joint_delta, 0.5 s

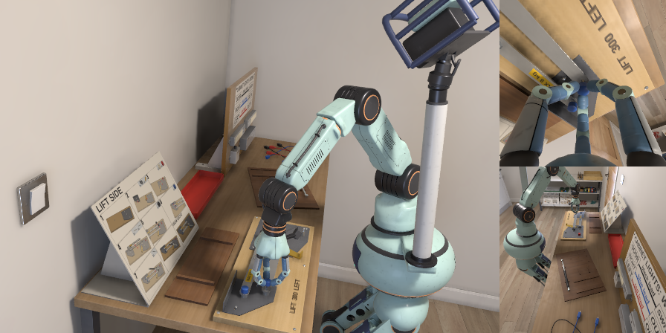R joints -51 34 92 -8 49 -53, 326 423 68, 0 0 -100, -33 94 0, 14, tips 0 -15 146, 14 8 146, -13 8 146. Torso joints 268. Base. Camera 247 1396 784, 15 -91 -38, -98 -20 9

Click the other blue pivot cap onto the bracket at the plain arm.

R503501508500490498486t500511495i486492492m513493493 B500500500
